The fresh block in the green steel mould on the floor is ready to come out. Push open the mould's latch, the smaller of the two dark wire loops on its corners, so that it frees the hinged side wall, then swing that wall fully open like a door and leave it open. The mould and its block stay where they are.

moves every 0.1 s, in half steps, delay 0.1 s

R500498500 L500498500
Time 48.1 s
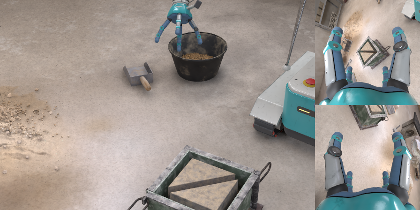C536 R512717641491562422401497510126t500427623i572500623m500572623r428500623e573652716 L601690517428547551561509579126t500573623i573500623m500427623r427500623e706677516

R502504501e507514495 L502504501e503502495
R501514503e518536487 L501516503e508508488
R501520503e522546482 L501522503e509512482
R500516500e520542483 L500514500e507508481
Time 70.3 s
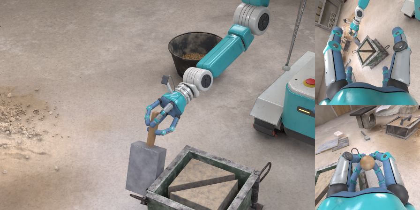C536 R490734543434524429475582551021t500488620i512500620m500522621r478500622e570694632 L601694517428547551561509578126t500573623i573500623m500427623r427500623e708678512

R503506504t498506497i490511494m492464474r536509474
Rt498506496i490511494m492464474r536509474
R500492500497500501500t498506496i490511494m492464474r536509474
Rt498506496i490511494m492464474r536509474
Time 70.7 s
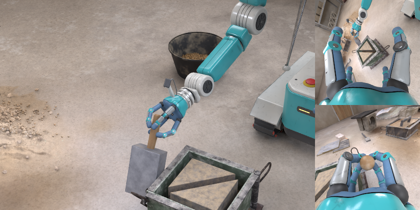C536 R490735544434521428474583549021t500488620i512500620m500522621r478500622e569694632 L601694517428547551561509579126t500573623i573500623m500427623r427500623e708678512

Rt498506496i490511494m492464474r536509474
R497490505500500500500t498506496i490511494m492464474r536509474
R493484514503500499500t498506496i490511494m492464474r536509474
R483478534505502498500t498506497i490511494m492464474r536509474
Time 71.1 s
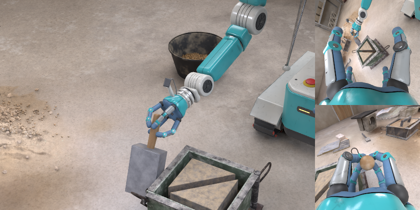C536 R490734544434522428474583549021t500488620i512500620m500522621r478500622e569694634 L601694517428547551561509578126t500573623i573500623m500427623r427500623e708678512

R471474555507502495500t498506497i490511494m492464474r536509474
R465476574510500494500t498506497i490511494m492464474r536509474
R470484592509498495500t498506496i490511494m492464474r536509474
R481492602508496497500t498506496i490511494m492464474r536509474
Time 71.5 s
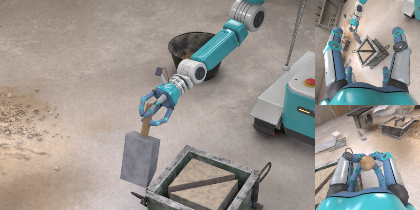C536 R484731558434529431478580555021t500488620i512500620m500522621r478500622e567695647 L601694517428547551561509578126t500573623i573500623m500427623r427500623e708678512

R486494605506496496500t498506496i490511494m492464474r536509474
R492494606506496496500t498506497i490511494m492464474r536509474
R494492606505496498500t498506497i490511494m492464474r536509474
R494494606505496498500t498506497i490511494m492464474r536509474
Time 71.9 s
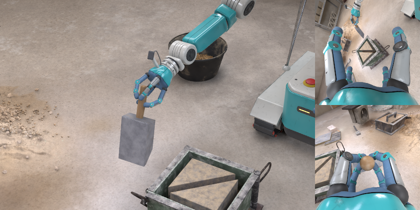C536 R481731580437536431478577559021t500488620i512500620m500522621r478500622e563690670 L601694517428547551561509578126t500573623i573500623m500427623r427500623e708678512

R492494606505498498500t498506496i490511494m492464474r536509474
R493496608507498499500t498506496i490511494m492464474r536509474
R495496605507496499500t498506496i490511494m492464474r536509474
R493498608508496497500t498506496i490511494m492464474r536509474
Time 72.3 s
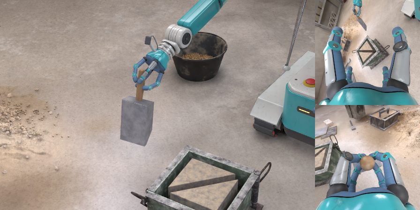C536 R479731603439540431478574563021t500488620i512500620m500522621r478500622e557678690 L601694517428547551561509578126t500573623i573500623m500427623r427500623e708678512

R494498606506498496500t498506497i490511494m492464474r536509474
R496500607506498496500t498506497i490511494m492464474r536509474
R496502607508498497500t498506497i490511494m492464474r536509474
R498502604507496499500t498506496i490511494m492464474r536509474
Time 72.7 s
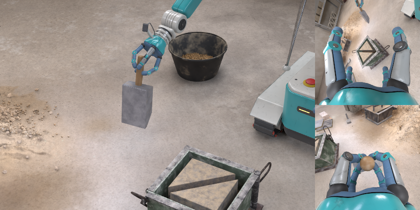C536 R478732627442546433479571567021t500488620i512500620m500522621r478500622e550661704 L601694517428547551561509578126t500573623i573500623m500427623r427500623e708678512

R501502606507496499500t498506496i490511494m492464474r536509474
R502502604508498497500t498506496i490511494m492464474r536509474
R503502602506498496500t498506497i490511494m492464474r536509474
R506504597506498496500t498506497i490511494m492464474r536509474
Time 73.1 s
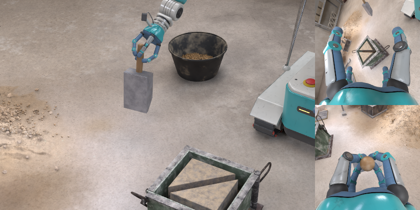C536 R478734649445551434479567571021t500488620i512500619m500522621r478500622e544647710 L601694517428547551561509578126t500573623i573500623m500427623r427500623e708678512

R509506594508498497500t498506497i490511494m492464474r536509474
R512508593507498499500t498506496i490511494m492464474r536509474
R511508590505496498500t498506496i490511494m492464474r536509474
R509508585505496498500t498506496i490511494m492464474r536509474
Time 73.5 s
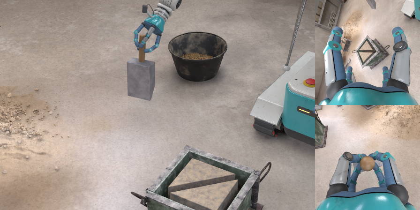C536 R480736670447556436478564574020t500489620i512500619m500522621r478500622e542642711 L601694517428547551561509578126t500573623i573500623m500427623r427500623e708678512

R506508574505498498500t498505497i490511494m492464474r536509474
R503510566505500498500t498505497i490511494m492464474r536509474
R502510559t498505497i490511494m492464474r536509474
R502512555503498499500t498506497i490511494m492464474r536509474e490520484
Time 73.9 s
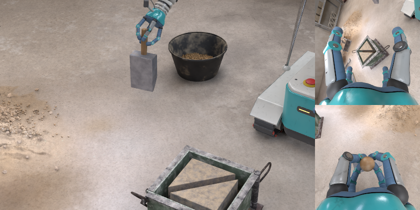C536 R481739685449559438478561576021t500488619i511500619m500522621r478500622e541644710 L601694517428547551561509578126t500573623i573500623m500427623r427500623e708678512

R500512554504498497500t498506497i490511494m492464474r536509474e478520476
R495504538503500499500t498506497i490511494m492464474r536509474e480516481
R496498516502500501500t498505496i490511494m492464474r536509474e491506491
Rt498506496i490511494m492464474r536509474
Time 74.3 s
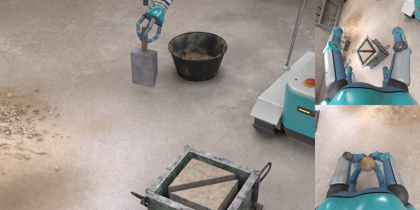C536 R481742695450561439479560577020t500489620i511500619m500522621r478500622e538647706 L601694517428547551561509579126t500573623i573500623m500427623r427500623e708678512

R502496501t498505496i490511494m492464474r536509474
Rt498505497i490511494m492464474r536509474
Rt498505497i490511494m492464474r536509474
Rt498505497i490511494m492464474r536509474
Rt498505497i490511494m492464474r536509474
R503498499t498505497i490511494m492464474r536509474
Rt498505497i490511494m492464474r536509474
